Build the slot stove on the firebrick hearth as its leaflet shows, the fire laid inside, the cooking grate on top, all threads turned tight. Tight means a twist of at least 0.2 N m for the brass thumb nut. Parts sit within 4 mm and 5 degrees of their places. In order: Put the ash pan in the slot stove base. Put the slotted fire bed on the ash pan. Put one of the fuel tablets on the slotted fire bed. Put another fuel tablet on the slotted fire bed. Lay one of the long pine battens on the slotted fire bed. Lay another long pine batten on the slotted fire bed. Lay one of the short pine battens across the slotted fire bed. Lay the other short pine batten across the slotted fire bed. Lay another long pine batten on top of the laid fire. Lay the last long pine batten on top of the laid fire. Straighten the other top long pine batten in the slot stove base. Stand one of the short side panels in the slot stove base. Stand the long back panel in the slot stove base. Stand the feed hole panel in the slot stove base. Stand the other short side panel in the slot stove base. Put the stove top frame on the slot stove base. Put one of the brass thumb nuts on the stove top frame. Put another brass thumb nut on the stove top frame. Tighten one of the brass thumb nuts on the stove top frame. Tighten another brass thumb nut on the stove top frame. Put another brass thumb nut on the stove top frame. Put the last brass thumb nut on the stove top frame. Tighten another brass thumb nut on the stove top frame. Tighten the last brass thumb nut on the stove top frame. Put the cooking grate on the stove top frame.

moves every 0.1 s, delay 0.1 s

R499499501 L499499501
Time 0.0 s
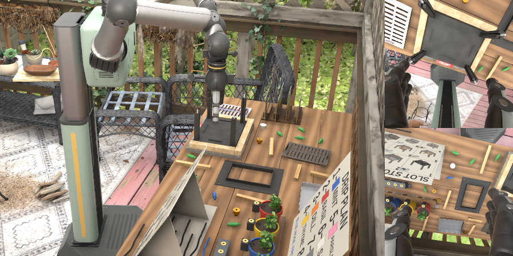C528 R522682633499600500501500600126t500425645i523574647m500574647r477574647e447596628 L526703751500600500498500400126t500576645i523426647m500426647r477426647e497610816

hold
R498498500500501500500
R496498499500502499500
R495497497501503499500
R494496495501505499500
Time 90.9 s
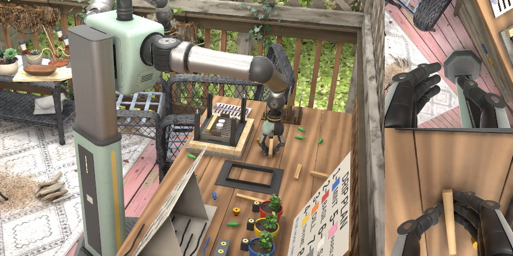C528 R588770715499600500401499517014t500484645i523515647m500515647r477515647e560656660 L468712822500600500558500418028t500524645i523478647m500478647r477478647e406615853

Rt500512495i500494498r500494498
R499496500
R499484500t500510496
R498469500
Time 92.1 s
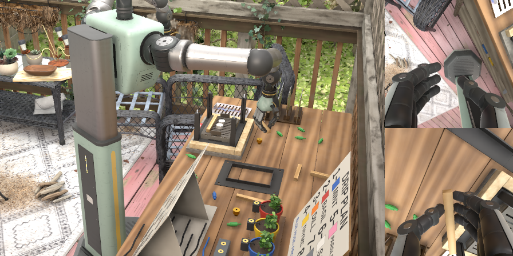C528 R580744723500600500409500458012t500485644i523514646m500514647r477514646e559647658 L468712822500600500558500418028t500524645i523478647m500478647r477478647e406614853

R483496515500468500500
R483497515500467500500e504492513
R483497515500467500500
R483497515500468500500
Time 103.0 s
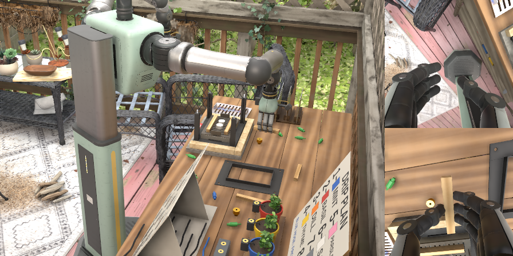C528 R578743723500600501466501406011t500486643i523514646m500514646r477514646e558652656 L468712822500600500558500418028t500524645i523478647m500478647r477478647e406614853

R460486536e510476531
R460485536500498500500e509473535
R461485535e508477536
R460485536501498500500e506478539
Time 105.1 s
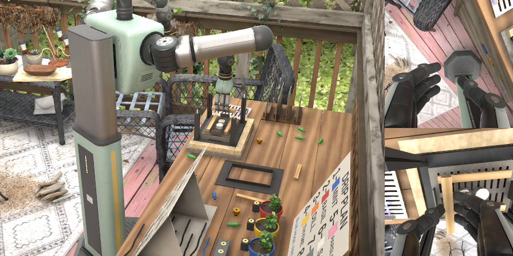C528 R538742760500600501471501404011t500485644i523514646m500514646r477514646e564639698 L468712822500600500558500418028t500524645i523478647m500478647r477478647e406614853

hold
R501509499499499501500
R501518499498498501500
R501519499
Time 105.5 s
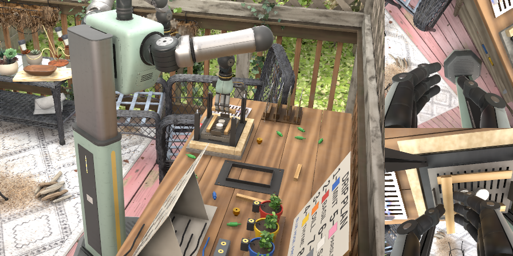C528 R538744760499600501472501404011t500485644i523514646m500514646r477514646e564640698 L468712822500600500558500418028t500524645i523478647m500478647r477478647e406614853

R500513500t500510496i500494498m500493497r500493497
R499506500t500504499i500498499m500498499r500498499
R499501499t500499500i500501500m500501500r500501500
hold
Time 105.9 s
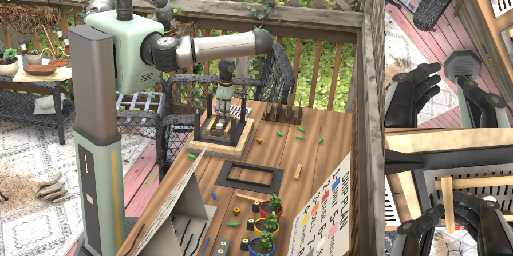C528 R539750760499600499473499404012t500485644i523514646m500514646r477514646e564644700 L468712822500600500558500418028t500524645i523478647m500478647r477478647e406614853

Ri500501500m500501500r500501500
Rt500499500i500501500m500501500r500501500
Rt500498500i500503500m500503500r500503500
Ri500502500r500502500
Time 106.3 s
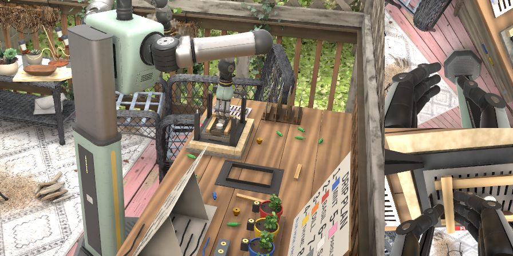C528 R539750760499600500473499404015t500483644i523516646m500516646r477516646e564644700 L468712822500600500558500418028t500524645i523478647m500478647r477478647e406614853

hold
Rt500498500i500501500m500502500r500502500
Rt500497500i500502500
R499496499
R499484496500502500500t500498501
R500474490500506500500i500501501
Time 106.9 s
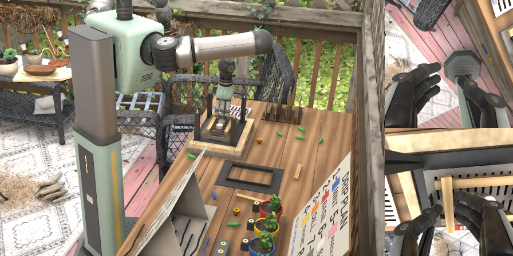C528 R539749760499600500473499404022t500480644i523519646m500519646r477519646e564644700 L468712822500600500558500418028t500524645i523478647m500478647r477478647e406614853

R502479473500515500500r500501501e500488471
R507490458500525500500t500498500i500502500m500503500r500503500
R518497462500531500500t500498500i500502500
R529500474500532500500r500502500
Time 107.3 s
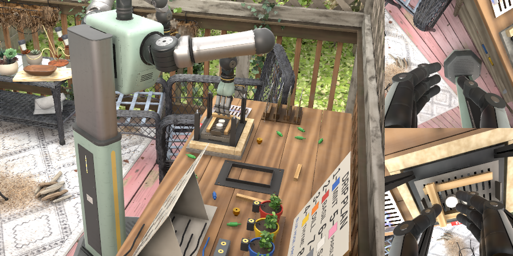C528 R541741747499600500447499415025t500478645i523521647m500520646r477521646e564641682 L468712822500600500558500418028t500524645i523478647m500478647r477478647e406614853

R536501489500529500500
R536500499499525499500t500499500
R528499503499518499500
R517499504500511499500
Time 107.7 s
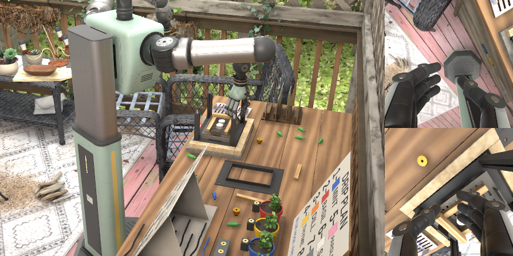C528 R556742743499600500417499444028t500477645i523522647m500522646r477522647e563643676 L468712822500600500558500418028t500524645i523478647m500478647r477478647e406614853

R508499502500506500500
R502499500
hold
hold
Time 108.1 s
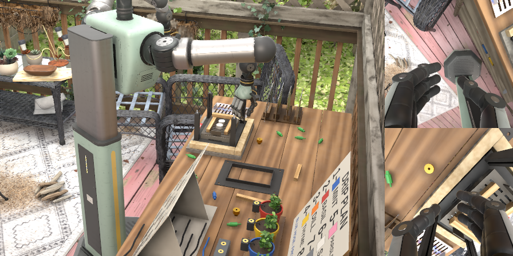C528 R560742744499600500413499450028t500476645i523522647m500522646r477522647e563643677 L468712822500600500558500418028t500524645i523478647m500478647r477478647e406614853

hold
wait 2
R498499500
hold
hold
